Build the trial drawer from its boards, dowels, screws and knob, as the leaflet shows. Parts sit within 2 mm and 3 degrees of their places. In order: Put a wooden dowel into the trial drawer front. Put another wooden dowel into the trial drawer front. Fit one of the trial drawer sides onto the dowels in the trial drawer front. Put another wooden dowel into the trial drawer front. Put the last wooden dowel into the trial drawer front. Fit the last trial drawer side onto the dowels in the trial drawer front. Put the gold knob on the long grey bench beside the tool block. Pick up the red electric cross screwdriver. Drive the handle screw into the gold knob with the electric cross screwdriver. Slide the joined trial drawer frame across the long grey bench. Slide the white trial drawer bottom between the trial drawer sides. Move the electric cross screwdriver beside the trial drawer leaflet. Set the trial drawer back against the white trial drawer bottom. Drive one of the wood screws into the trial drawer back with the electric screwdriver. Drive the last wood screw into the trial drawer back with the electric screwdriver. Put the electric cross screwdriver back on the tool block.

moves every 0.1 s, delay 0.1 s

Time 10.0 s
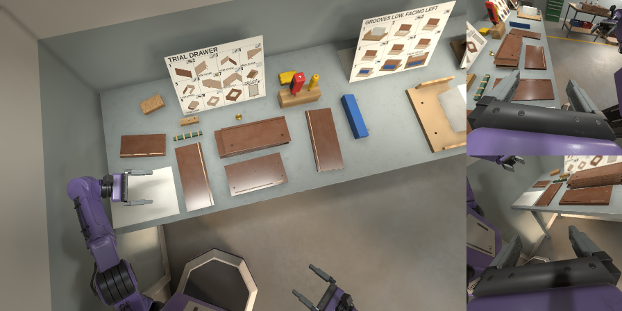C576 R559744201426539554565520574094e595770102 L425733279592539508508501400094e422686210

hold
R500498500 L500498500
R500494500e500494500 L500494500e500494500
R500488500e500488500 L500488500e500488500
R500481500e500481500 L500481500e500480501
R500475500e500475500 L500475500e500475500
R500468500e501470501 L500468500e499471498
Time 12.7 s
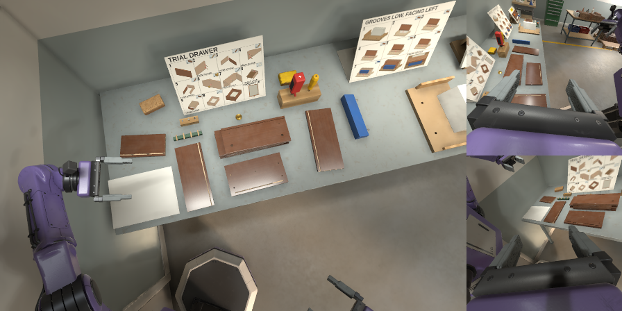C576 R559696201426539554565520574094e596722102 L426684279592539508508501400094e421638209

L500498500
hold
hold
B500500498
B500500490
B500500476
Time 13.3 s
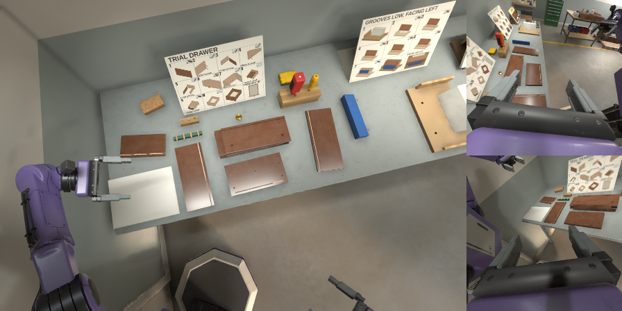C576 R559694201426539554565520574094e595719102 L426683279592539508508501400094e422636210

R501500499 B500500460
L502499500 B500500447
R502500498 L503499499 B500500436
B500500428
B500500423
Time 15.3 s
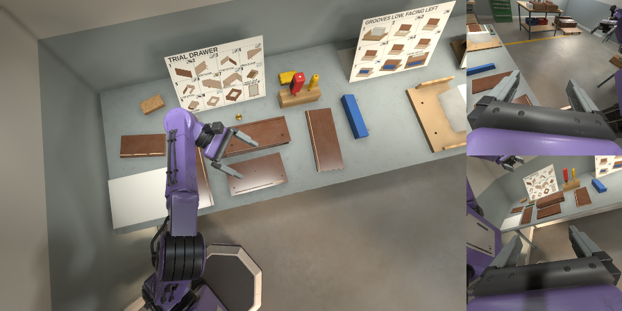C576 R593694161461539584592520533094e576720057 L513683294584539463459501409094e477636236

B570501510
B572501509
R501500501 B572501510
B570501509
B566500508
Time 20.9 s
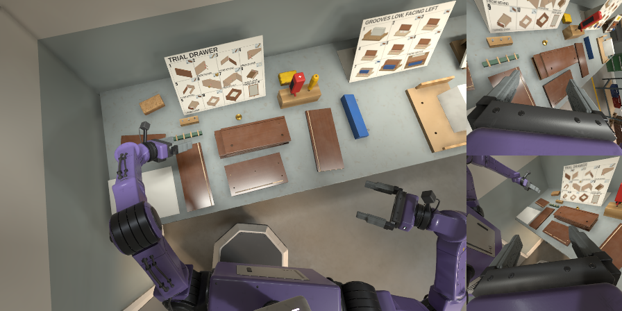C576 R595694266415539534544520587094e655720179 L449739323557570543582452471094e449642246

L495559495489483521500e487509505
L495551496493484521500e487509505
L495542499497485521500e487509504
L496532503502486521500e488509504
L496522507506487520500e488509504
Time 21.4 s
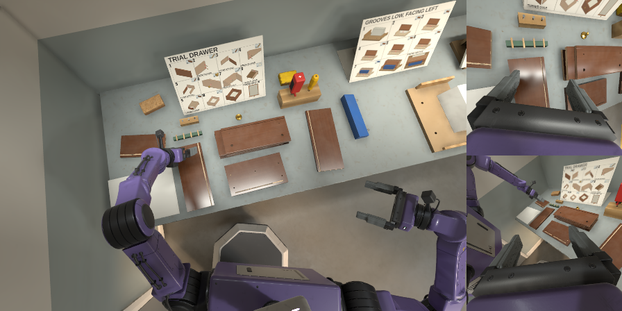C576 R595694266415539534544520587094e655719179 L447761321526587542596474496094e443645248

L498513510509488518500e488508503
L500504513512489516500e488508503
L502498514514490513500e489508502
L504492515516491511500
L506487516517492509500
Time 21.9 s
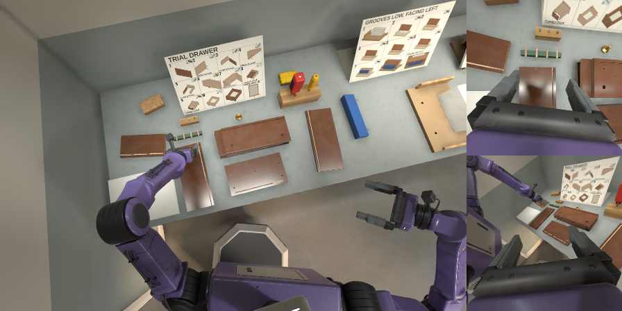C576 R595694266415539534544520587094e655719179 L447765326498584555599496510094e438649250

L507483516517492507500
L507482514516493505500
L507481512515493503500e492506501
L506483510513494502500e492506501
L505485508511495501500
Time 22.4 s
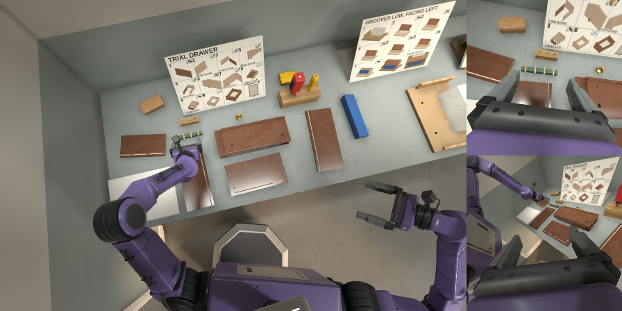C576 R595694266414539534544520587094e655720179 L449758331485569570598501519094e435651250

L504488506509497501500
L502491504506498500500
L502495502504499500500
hold
hold
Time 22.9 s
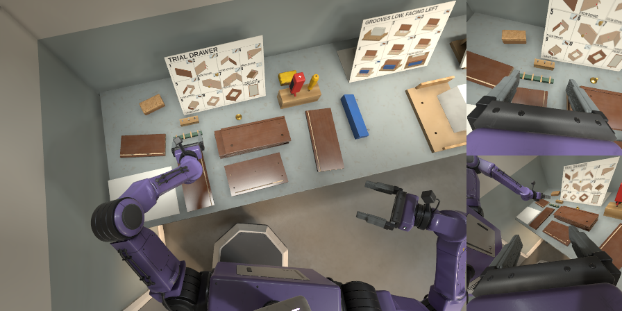C576 R595694266414539534544520587094e655720179 L451754333482562576597500523094e434652250

hold
L499511504500500500460
L498524508500500500460
L496539513500500500460
L495549517500500500464
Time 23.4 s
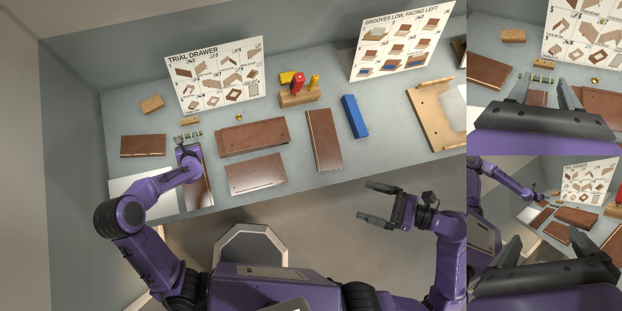C576 R595694266415539534544520587094e655720179 L451758335482562577597500523049e433654252

L495555519
L495557519e505548528
L496553516
L497547512
L498539507
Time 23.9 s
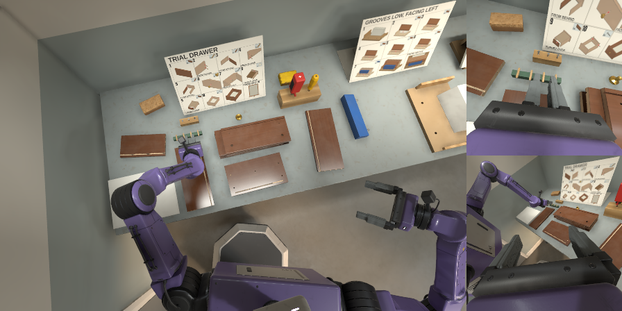C576 R595694266415539534544520587094e655720179 L449779342481562576597500524018e434671263

L499532503
L500521501
hold
L501504500
hold
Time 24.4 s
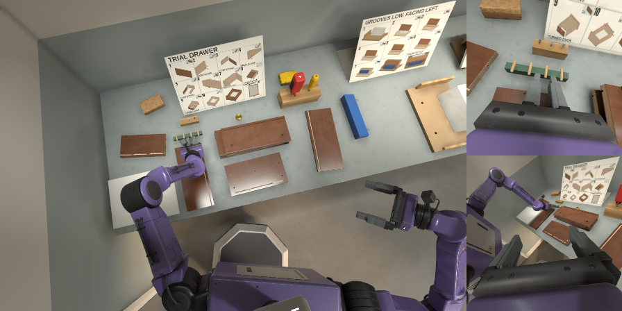C576 R595694266415539534544520587094e655720179 L448789343482562577597500523018e435682267

hold
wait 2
L499502505
L499504510
L499505513
L499505513
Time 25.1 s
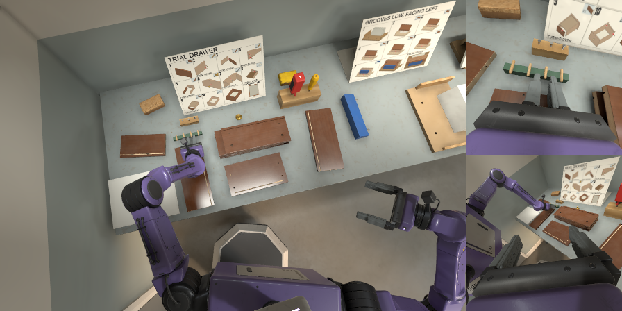C576 R595694266415539534544520587094e655720179 L448790345482562577597500523018e435683267

hold
hold
hold
hold
L499500500500500500482
hold
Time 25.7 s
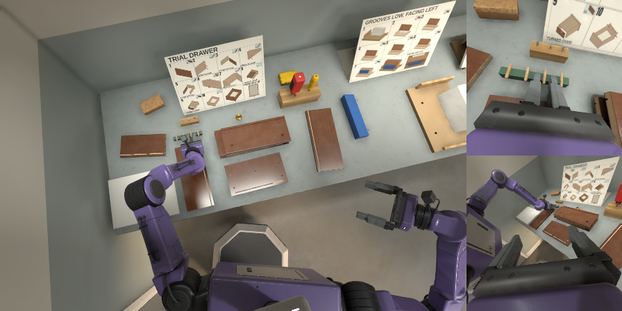C576 R595694266415539534544520587094e655720179 L448791347482562577597500523018e436685268

hold
L500500500
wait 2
L501485500
L504470498498499497500e497472492
L517460490491493484500e493457485
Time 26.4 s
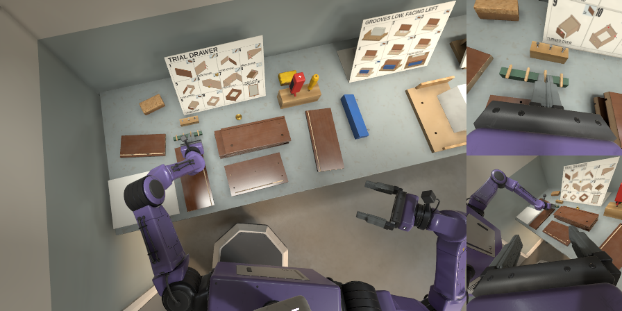C576 R595694266415539534544520587094e655720179 L448789347482562577597500523004e436685268

L533460479483487470500
L551464472478480459500
L564467468477477454500
L572471470478475453500
L577474472479475454500
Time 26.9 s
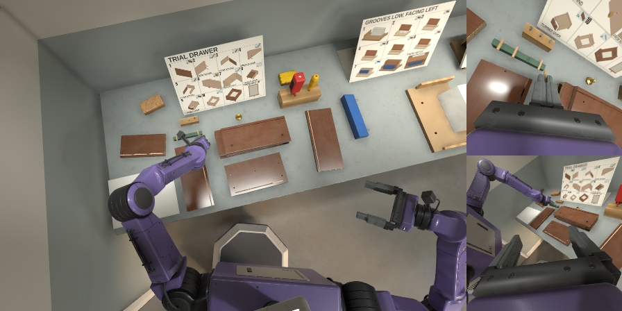C576 R595694266414539534544520587094e655720179 L463775339498581559583468546004e434668261

L580478474478475456500
L582482476476476457500
L583487478474477459500
L583491479472478461500
L582496480471479464500
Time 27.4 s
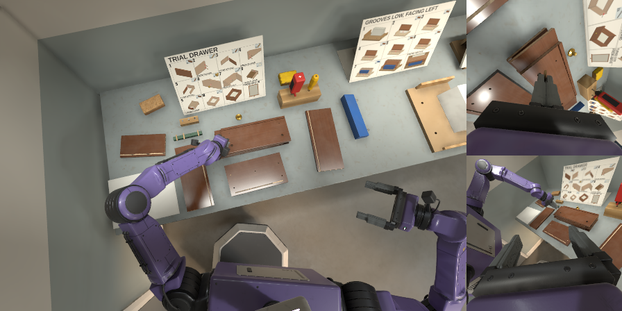C576 R595694266415539534544520587094e655720179 L494768330531587539536451579004e432668260

L582500480470480468500
L580505480471481472500
L579510479472482477500
L576517477475483483500
L573522476478484488500
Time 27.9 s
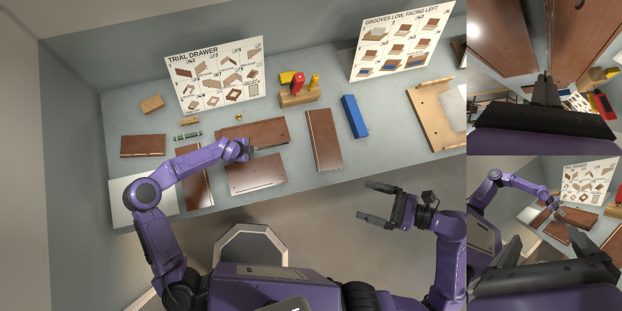C576 R595694266415539534544520587094e655720179 L525769323557580519497478598004e435683267

L568527475483485493500
L560531476487486498500
L543533481492490500500
L525533488
L511525494498497500500
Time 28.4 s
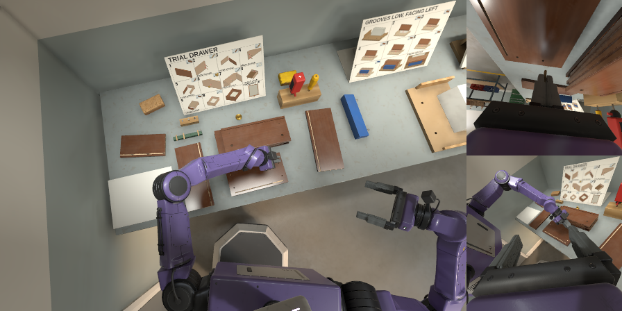C576 R595694266415539534544520587094e655719179 L549780315560579514479499598004e454688273

hold
hold
hold
hold
hold
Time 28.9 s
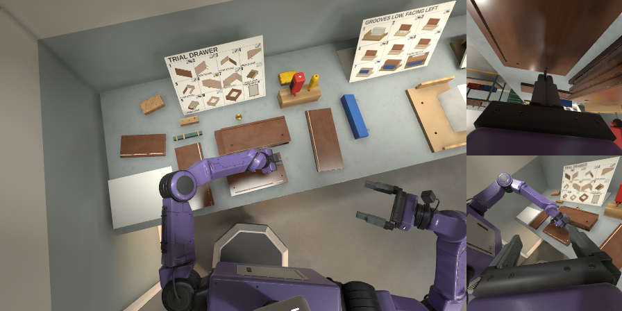C576 R595694266415539534544520587094e655720179 L551785314560579514477500597004e458691274

hold
L499500500
hold
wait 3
L500502500
L500504501
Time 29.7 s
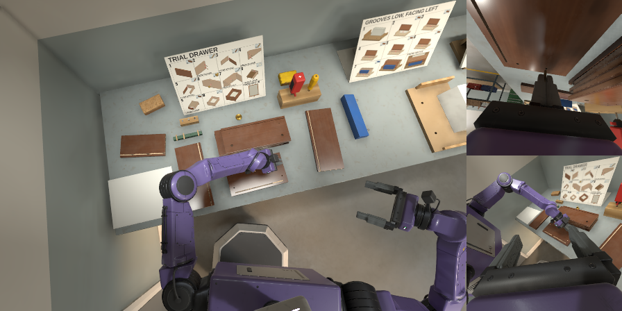C576 R595694266414539534544520587094e655720179 L550785314560579514477500597004e458692274

L500506501
L500507501
L500507500
L499507500
L499508500
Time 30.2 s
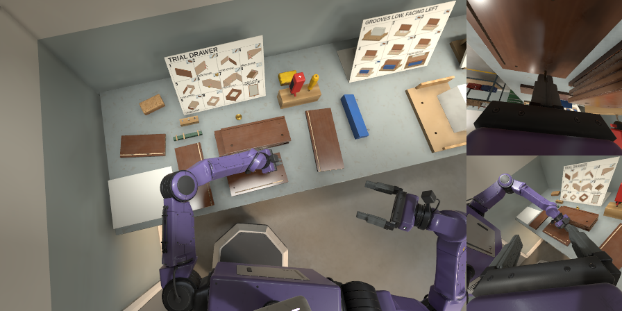C576 R595694266414539534544520587094e655720179 L551786315560579514477500597004e458693274

L499508499
L499509499
L499510499
L499512499
L499512499
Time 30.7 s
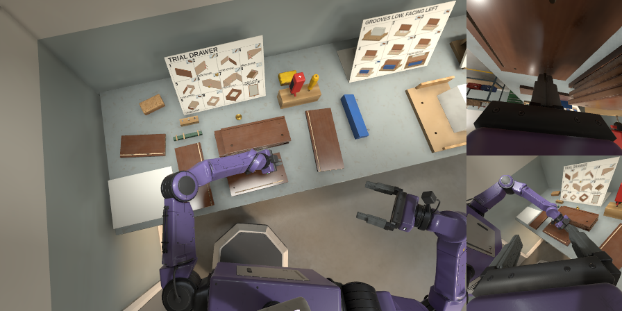C576 R595694266415539534544520587094e655720179 L551788315561578515477500597004e459695274

L499513499
L500500501500500500500
L499499500499500501500
hold
hold
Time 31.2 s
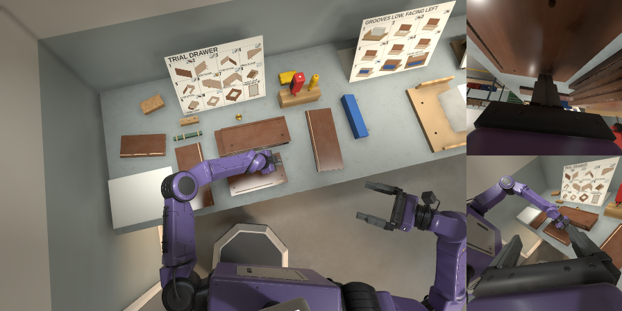C576 R595694266414539534544520587094e655720179 L551789315561578515477500597004e458696274

hold
hold
L500499500
L499499500500500501512
hold
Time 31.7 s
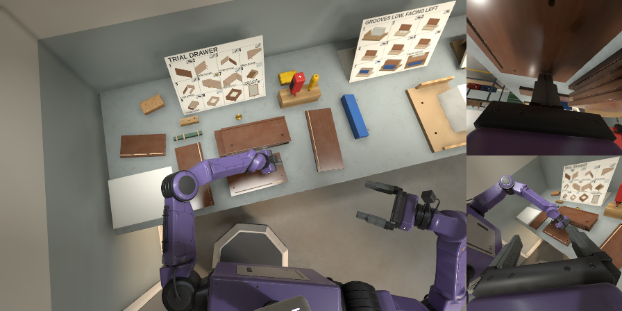C576 R595694266414539534544520587094e655720179 L551789315560579514477500597004e459695274

L499499499
hold
L500499499
L500491500
L497482500501502500500
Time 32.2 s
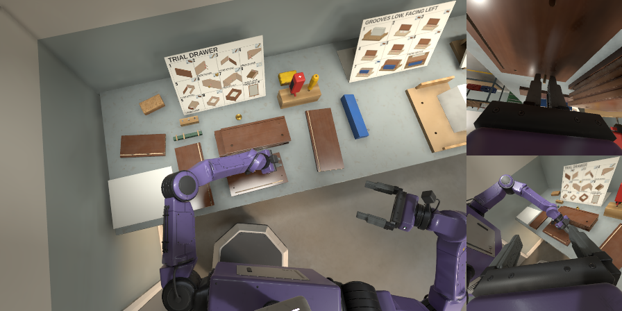C576 R595694266414539534544520587094e655720179 L550789315560579514477500597016e459694274

L486472499506510498500
L471468499511520498500
L452470501518529501500
L437474505523535506500
L428478510527536513500
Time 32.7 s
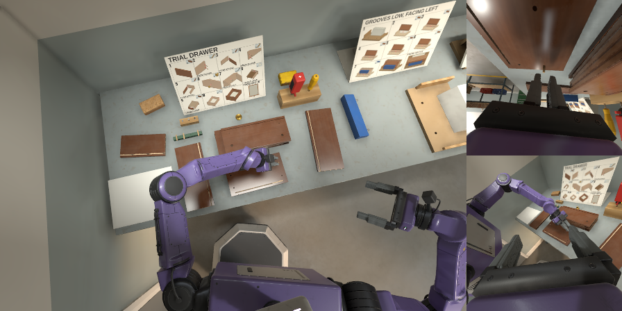C576 R595694266414539534544520587094e655720179 L544779314562577512493491599016e448692272

L424481514528534518500
L423484519530530524500
L422487522531527527500
L420490526534525530500e484455480
L420493528535523531500
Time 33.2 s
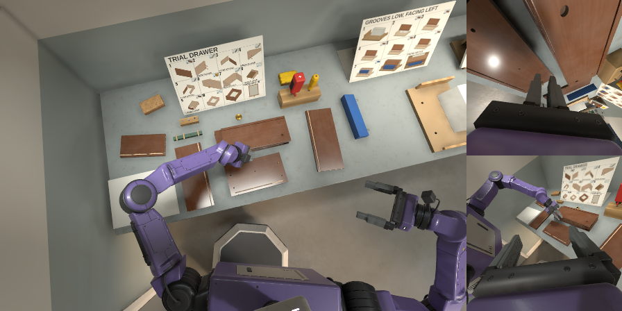C576 R595694266414539534544520587094e655720179 L515772319548586518541460582016e430683265

L422497529535521531500
L427500528535518530500
L433503527534516529500
L438506526533514527500
L441508527533513527500e470528490
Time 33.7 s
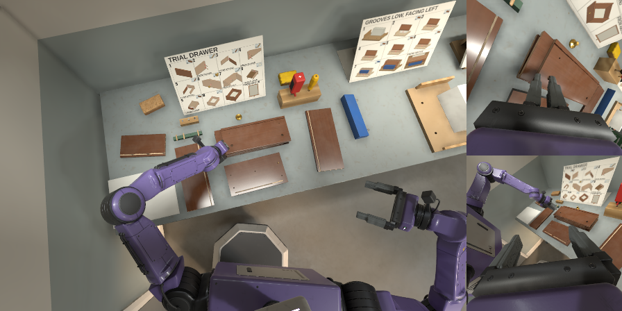C576 R595694266414539534544520587094e655719179 L485771329521585548577455545016e427670258

L441513529536511530500
L441517533539508534500
L449522533535501536500
L464524532529495536500
L481527523520492527500
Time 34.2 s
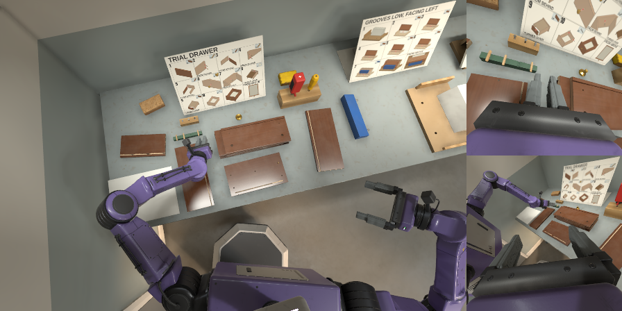C576 R595694266415539534544520587094e655720179 L461776340498559580596480518016e420683257

L493530514511494517500
L498525505505496508500
L499516501
hold
hold
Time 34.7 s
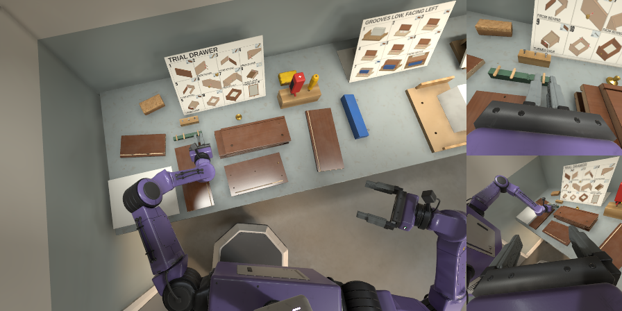C576 R595694266415539534544520587094e655720179 L457786346479543588597501523016e432694267

hold
hold
hold
hold
L499504504
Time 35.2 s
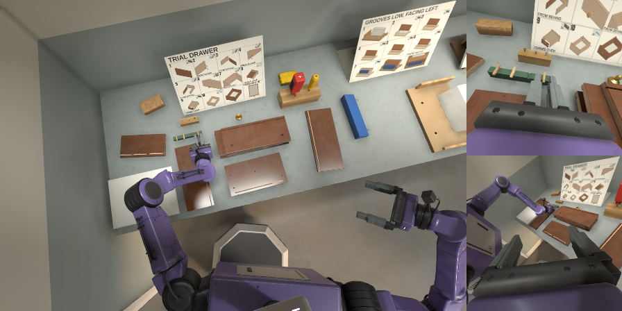C576 R595694266414539534544520587094e655720179 L457787346479542588597501523016e432694267

L499508508501500499500
L499509512
L499507512
hold
hold
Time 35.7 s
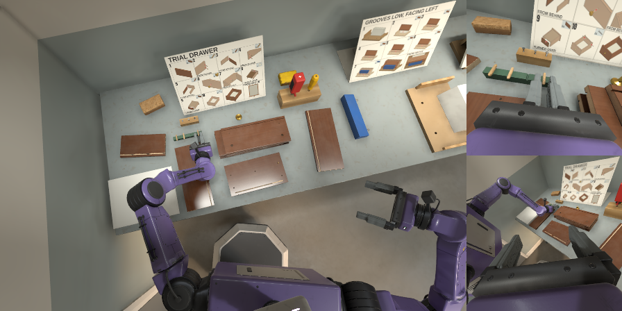C576 R595694266415539534544520587094e655720179 L456789349479542588597500523016e433697268

hold
hold
L499500500500500500484
hold
hold
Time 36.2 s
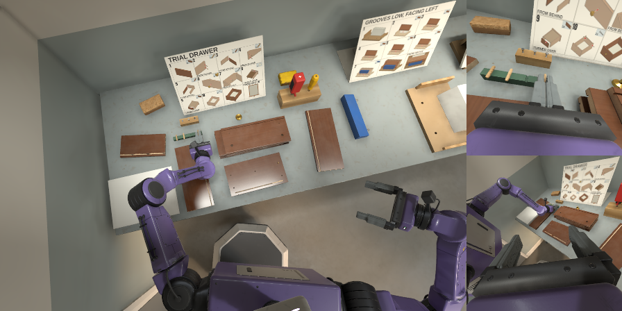C576 R595694266414539534544520587094e655720179 L456789350479542588597500523004e434697268

L500500500
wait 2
L500491500
L500481500
L500474500
L500475500
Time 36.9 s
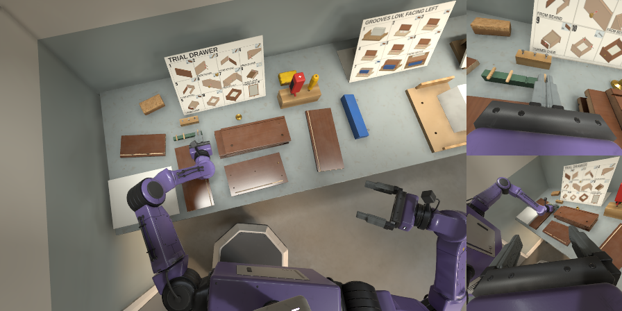C576 R595694266414539534544520587094e655720179 L456787350479542588597500523004e433696267

L500482500
hold
hold
hold
hold
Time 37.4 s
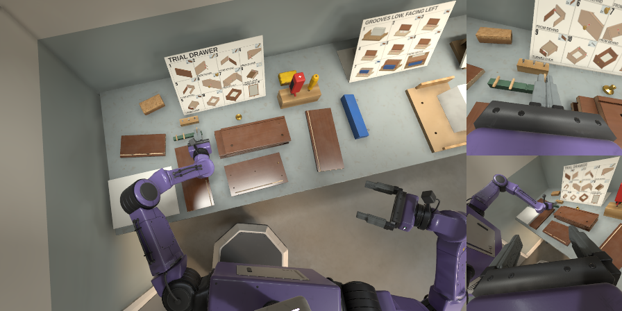C576 R595694266414539534544520587094e655720179 L456781350479542588597500523004e431691266

hold
Le495505498
Le483516492
L500501500e473525486
Le470533481
L499500500e470535479
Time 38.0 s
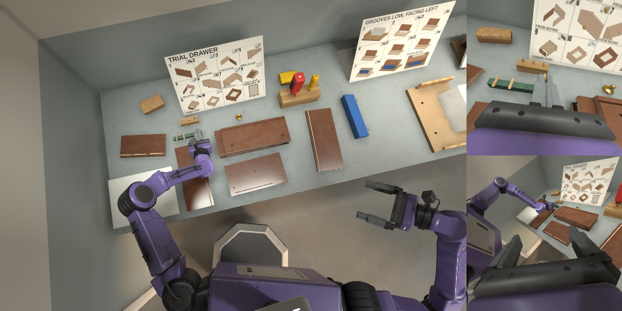C576 R595695266414539534544520587094e655719179 L456781350479542588597500523004e427695264

Le473535478
Le477535478
Le481535478
Le485534479
Le488534479
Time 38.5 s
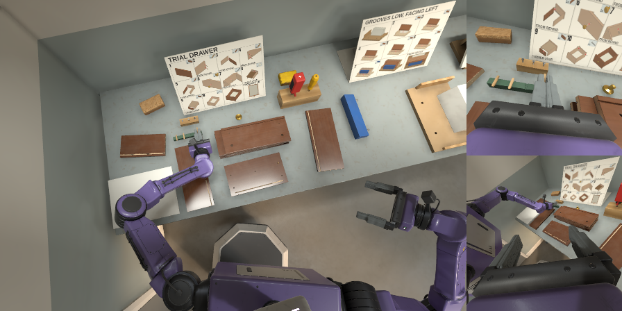C576 R595694266414539534544520587094e655720179 L457781350479542588597500523004e417708256

Le490533479
L499499500e493533479
Le495532479
Le498533479
Le500533479
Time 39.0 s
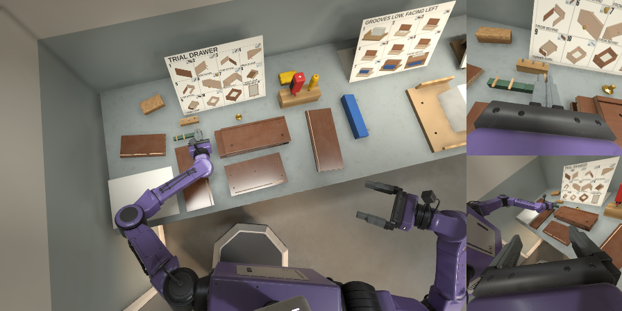C576 R595694266414539534544520587094e655719179 L456781350479542588597500523004e414721248

Le502533479
Le505534479
Le508534478
Le510534478
Le509526483
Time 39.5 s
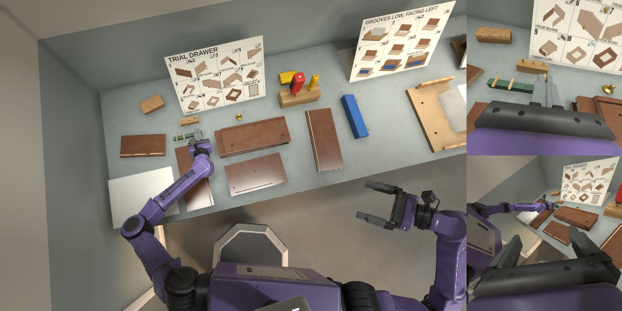C576 R595694266414539534544520587094e655720179 L456781350479542588597500523004e415734240

L498500500
hold
hold
hold
L511493494497510504500e489486501
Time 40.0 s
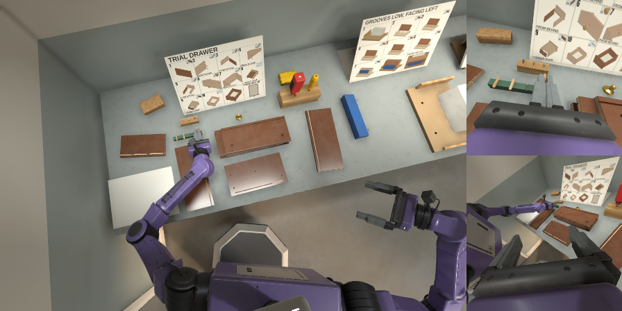C576 R595694266414539534544520587094e655720179 L456781350479542588597500523004e418741236

L522485486494521510500e480475501
L540477477492534520500
L553475471492544528500
L565475467493550535500
L571477466496553540500
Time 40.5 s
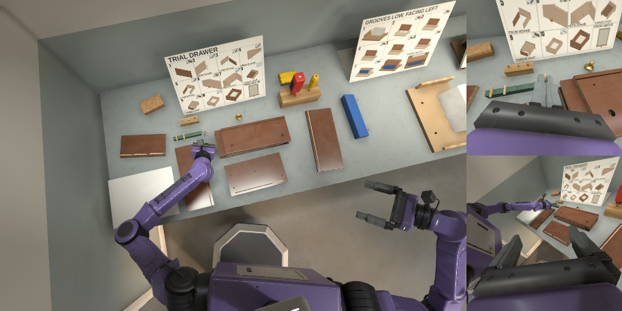C576 R595694266414539534544520587094e655720179 L468774344500547588597521488004e411733236

L575481464498554542500
L576484464501554544500e505477523
L575487462503555544500e512479528
L575490461504555545500e519480533
L574493460505556545500
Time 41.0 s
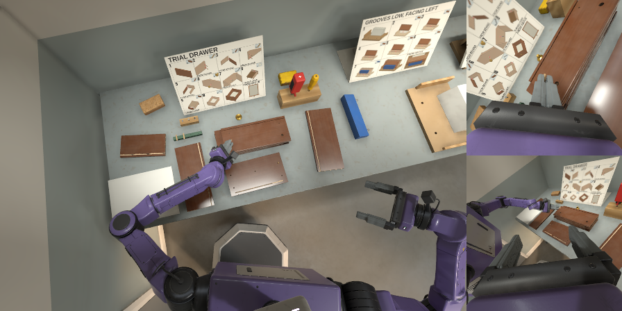C576 R595694266415539534544520587094e655720179 L497767331530558576541564435004e410722243

L573496459506557545500
L571500459507558545500
L568504458508558544500e550467545
L566508458509559544500e559468543
L563513459509558544500
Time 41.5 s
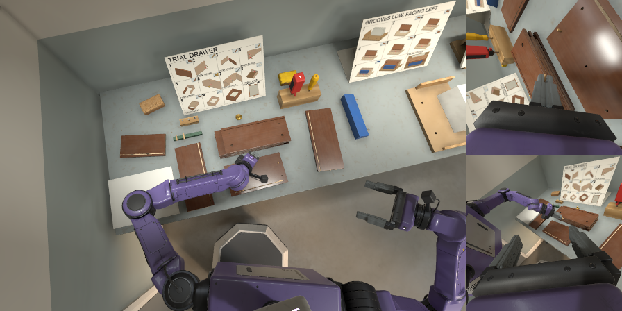C576 R595694266415539534544520587094e655720179 L525767316539575553448566445004e423712260

L560518460510557545500
L556524463511554545500
L549528468510548543500
L540531474509540538500
L527532482507528527500
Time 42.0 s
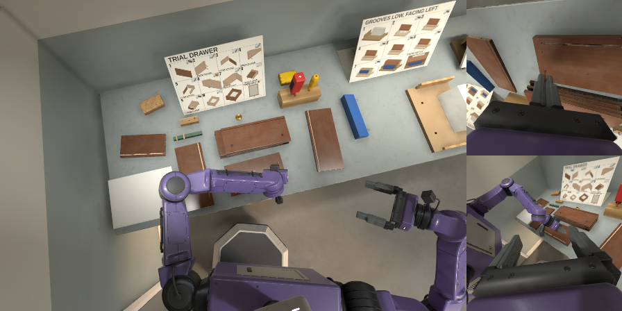C576 R595694266415539534544520587094e655719179 L548775302522589540402520510004e454699274

Re500499500 L515531490504516516500e540508498
L506523495502507507500
hold
hold
hold
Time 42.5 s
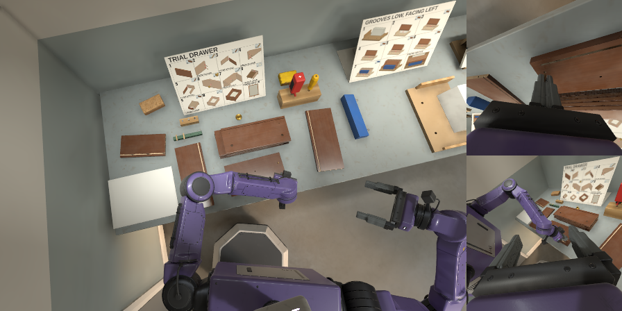C576 R595694266415539534544520587094e655719179 L554785299512591540404500529004e471699274

hold
hold
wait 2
L500501500
L500503500
L500505501
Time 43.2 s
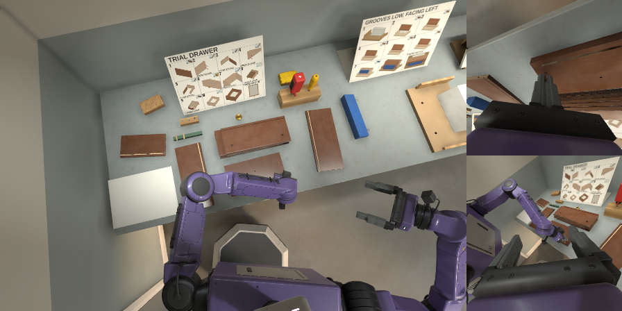C576 R595694266414539534544520587094e655719179 L554785298512591540404500529004e471699274

L500506501
L500507500
L500507500
L500507500
L499509500
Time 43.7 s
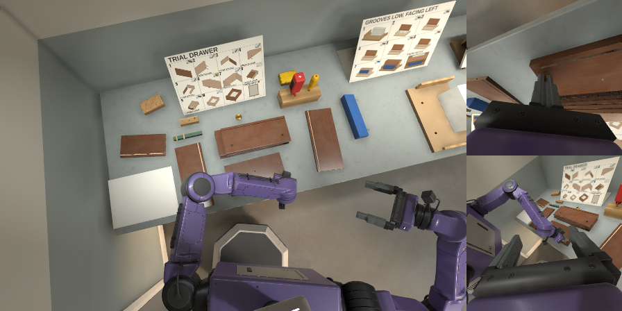C576 R595694266415539534544520587094e655719179 L554787299512590541404500529004e472701274

L499511500
L500501501500500500500
L500501501499500500500
hold
hold
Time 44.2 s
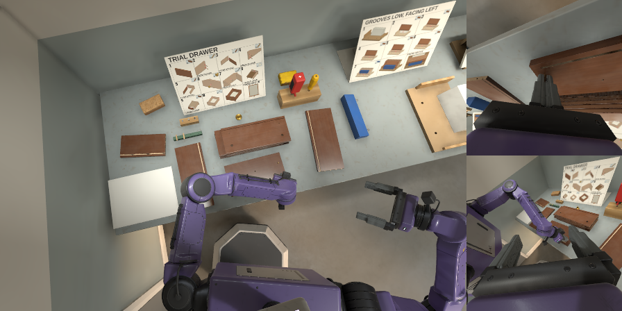C576 R595694266415539534544520587094e655719179 L554787299513590542404500529004e472700274

L500500500
hold
hold
L499499500499500501500
L499497501498500501500
hold
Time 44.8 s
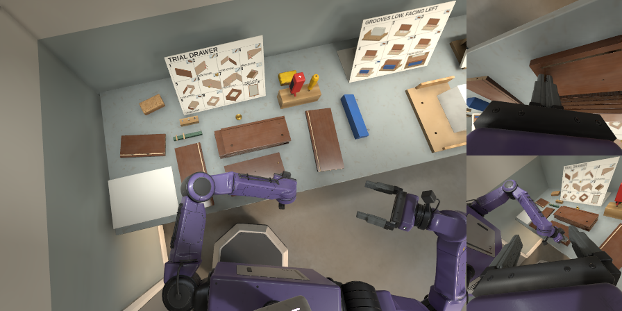C576 R595694266414539534544520587094e655719179 L554787299512591541404500529004e472700274

hold
hold
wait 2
L500502500
L500505500
L500507500
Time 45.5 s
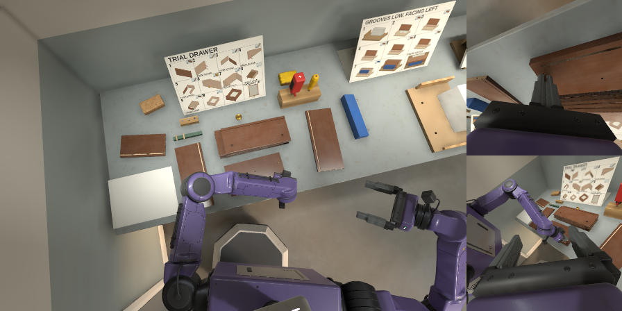C576 R595694266414539534544520587094e655719179 L554786299512591540404500529004e471700274

L500507500
L500507500
L500508499
L500509499
L500510499
